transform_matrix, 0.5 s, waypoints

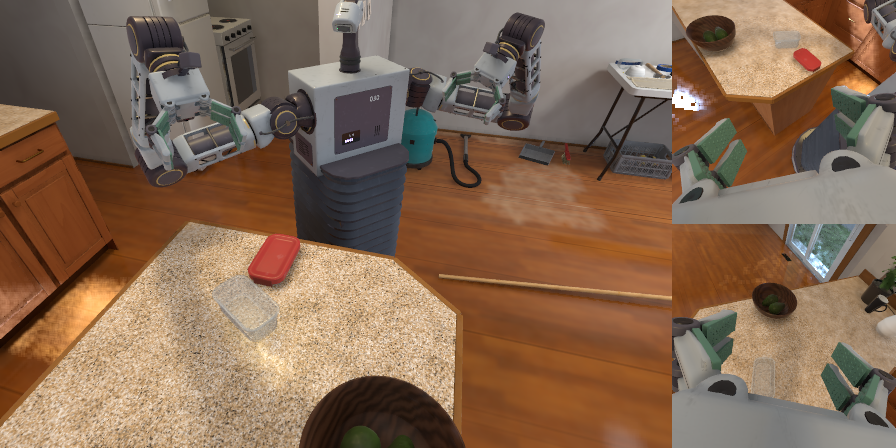R 468 -548 413, 80 5 -59, 7 -100 1, 112. L 420 96 343, 9 -74 -67, -91 -34 25, 112. Camera 1057 -639 714, -67 38 -63, 50 87 0
right matrix: 0.591 0.073 0.803 0.468 0.050 -0.997 0.054 -0.548 0.805 0.008 -0.593 0.413; gripper: 0.112
left matrix: 0.413 -0.906 0.088 0.420 -0.581 -0.337 -0.741 0.096 0.701 0.255 -0.666 0.343; gripper: 0.112

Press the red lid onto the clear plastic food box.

right matrix: 0.591 0.073 0.803 0.466 0.051 -0.997 0.054 -0.548 0.805 0.009 -0.593 0.413
left matrix: 0.413 -0.906 0.089 0.420 -0.580 -0.337 -0.742 0.095 0.703 0.254 -0.665 0.463
